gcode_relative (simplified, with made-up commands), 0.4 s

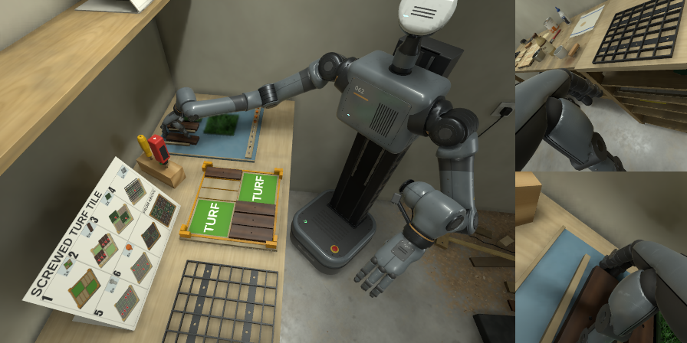R 605 -627 897, -6 7 -100, 62 -78 -9, 96, tips 17 -13 122, 29 106 123, 6 107 125, -13 40 67. L 495 321 1032, 0 0 -100, -100 0 0, 96, tips 17 13 122, 29 -106 123, 6 -107 125, -18 -107 121. Base. Camera 888 309 1726, -40 -49 -77, -77 64 0

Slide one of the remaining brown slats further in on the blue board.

T1 G91 G1 X-32.6 Y34.0 Z0.3
